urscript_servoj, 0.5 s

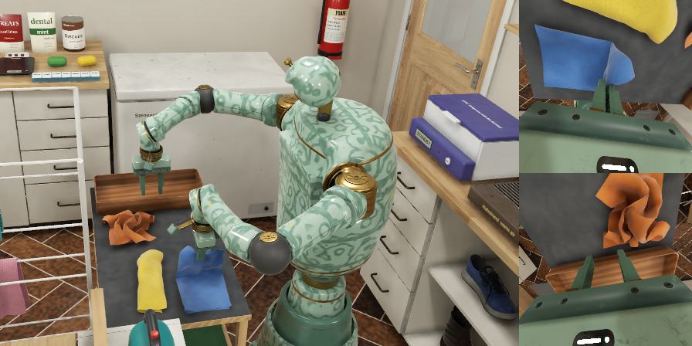R joints 91 45 -86 96 120 -109 -5, 513 -237 115, -1 0 -100, 100 2 -1, 43. L joints 93 36 -96 114 111 -86 103, 421 85 95, -1 -20 -98, 0 -98 20, 3. Torso joints 319. Base. Camera 712 1372 1132, -28 -82 -50, -96 28 8
servoj([1.5840, 0.7832, -1.5073, 1.6695, 2.0930, -1.8975, -0.0935]) # right
rq_move(156) # right
servoj([1.6250, 0.6255, -1.6680, 1.9887, 1.9391, -1.5096, 1.8014]) # left
rq_move(247) # left
set_torso([0.319])
set_base([0.000, 0.000, 0.0000])

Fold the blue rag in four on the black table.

servoj([1.5847, 0.7822, -1.5079, 1.6697, 2.0931, -1.8982, -0.0920]) # right
servoj([1.5978, 0.6744, -1.6497, 2.0051, 1.9232, -1.4764, 1.7524]) # left
rq_move(251) # left
set_base([0.000, 0.000, 0.0002])
